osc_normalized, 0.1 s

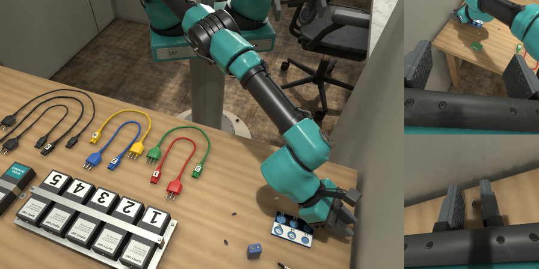R 914 151 35, 53 66 -53, 78 -62 0, 23. L 476 141 301, 94 -14 -30, -18 -98 -10, 94. Camera 1143 -201 686, -63 10 -77, 15 99 0

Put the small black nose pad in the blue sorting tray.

[-0.001, 0.000, -0.005, 0.000, 0.000, 0.000, 0.51, 0.000, 0.000, 0.000, 0.000, 0.000, 0.000, -1.00]
